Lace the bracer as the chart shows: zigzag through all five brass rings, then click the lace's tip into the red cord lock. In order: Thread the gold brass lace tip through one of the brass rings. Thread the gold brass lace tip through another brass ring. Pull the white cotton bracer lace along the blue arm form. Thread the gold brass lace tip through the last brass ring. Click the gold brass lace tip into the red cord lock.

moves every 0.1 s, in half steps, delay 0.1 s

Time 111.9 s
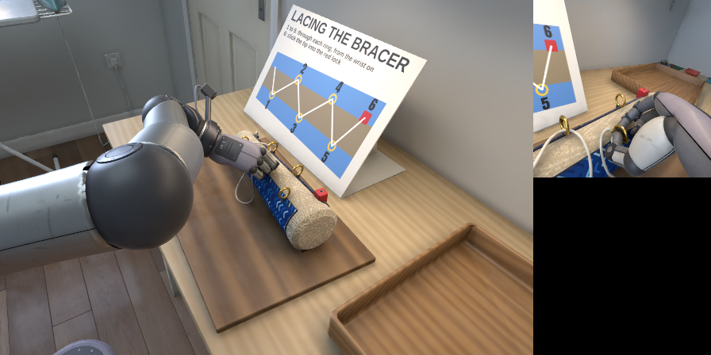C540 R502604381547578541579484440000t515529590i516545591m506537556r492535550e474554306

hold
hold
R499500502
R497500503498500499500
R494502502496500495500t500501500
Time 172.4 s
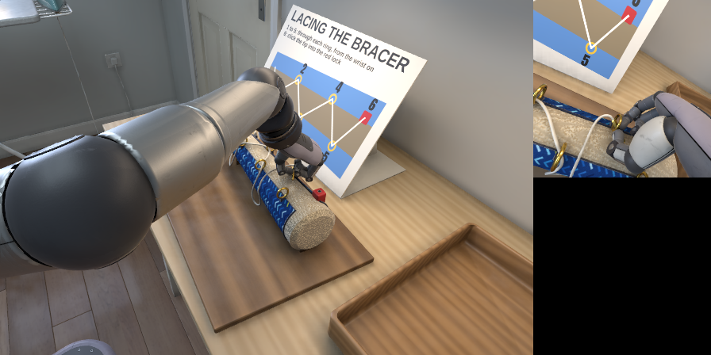C540 R513603374480597515597518515000t514532590i515548592m505536557r491535551e470544294

R501498496r500500498
R502498493t500505497
R505498495m500500499
R505496496t501502499i500499500m500499500
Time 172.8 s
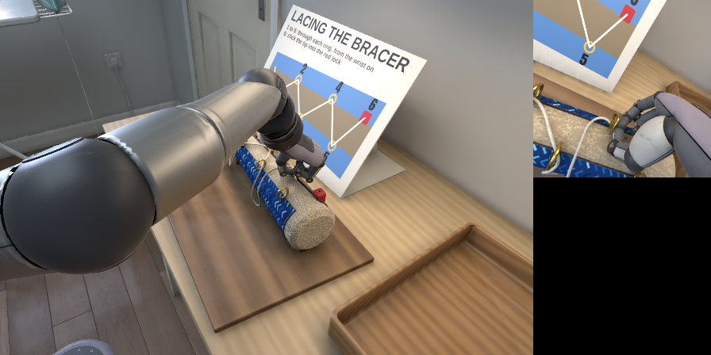C540 R514603373480597515597518515000t515534590i516548591m505537555r491535549e470544293

R508496498m500500501r500500501
R509496495m500500502r500500502
R513496494
R514494492
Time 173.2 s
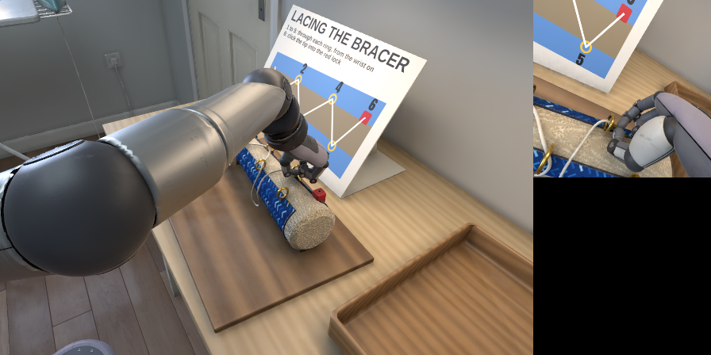C540 R515603372480597515597518515000t515534590i516548592m505537556r491535549e470545293

R514494492
R514494490
R516494489
R517494487
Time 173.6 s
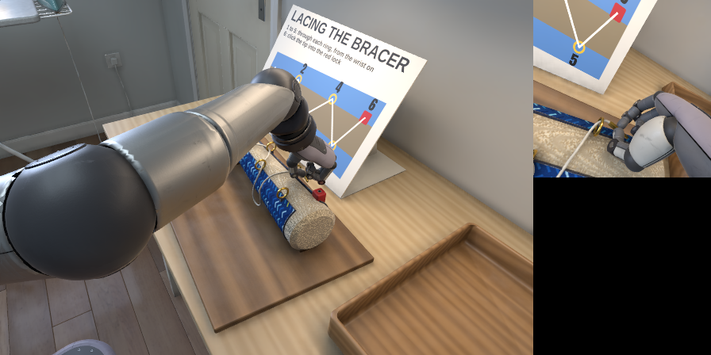C540 R518602371480597515597518515000t515534590i516548592m505537557r491535550e471545293

R517492485
R516490483
R514490482500500500500
R509492487
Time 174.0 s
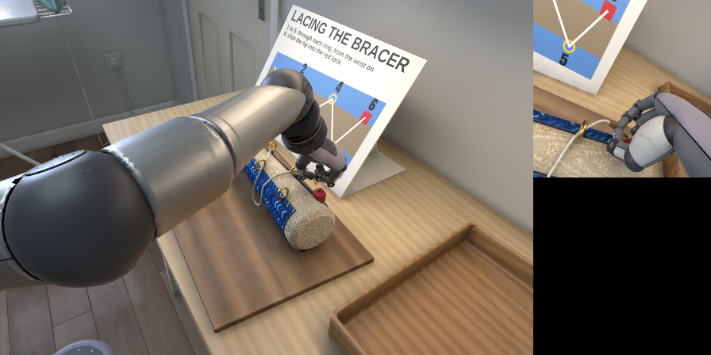C540 R522601368480597515597518515000t515534590i516548592m505537557r491535550e471546292

hold
hold
R498498501
hold
hold
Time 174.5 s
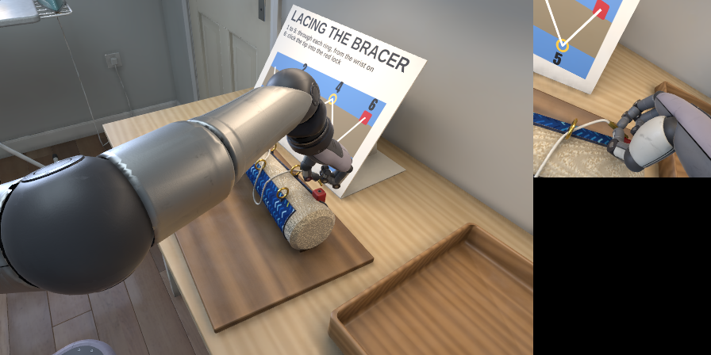C540 R523601366480597515597518515000t515534590i516548592m505537557r491535550e471546291

hold
R496494501499498496500
R492488502497496490500
R487478504495492481500
R480472503493490473500
R476464504490488465500
